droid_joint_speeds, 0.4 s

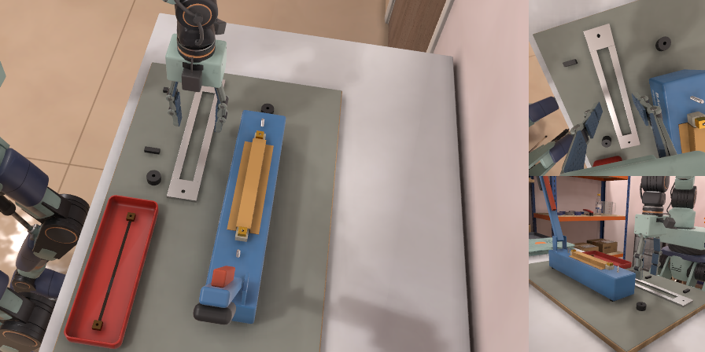R joints -23 33 -4 109 3 38 107, 468 159 74, 0 0 -100, 100 0 0, 68. Torso joints 354. Base. Camera 635 -595 988, -2 58 -82, 99 14 7

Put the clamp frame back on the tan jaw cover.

[-0.01, 0.03, 0.00, 0.00, 0.00, -0.03, 0.01, 0.51, 0.000, 0.000, 0.000, 0.000]
